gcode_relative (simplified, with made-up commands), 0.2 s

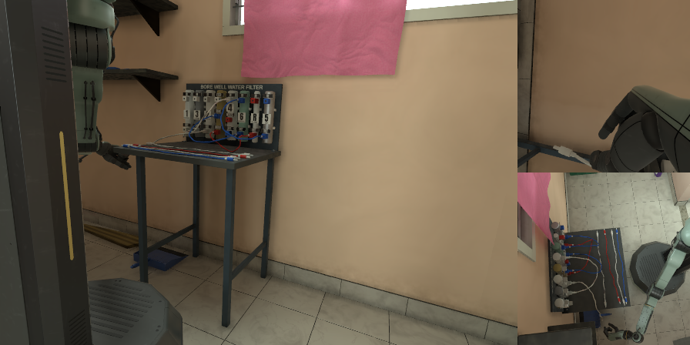R 674 377 592, 29 -72 -63, 94 35 4, 11, tips 19 35 149, 21 77 151, 8 53 90, -13 49 80. Base. Camera -565 -648 887, 95 23 -20, 24 -97 5

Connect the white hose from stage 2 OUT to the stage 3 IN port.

G91 G1 X1.1 Y-4.2 Z-6.6 A-0.2 B-0.5 C1.0 S11.2
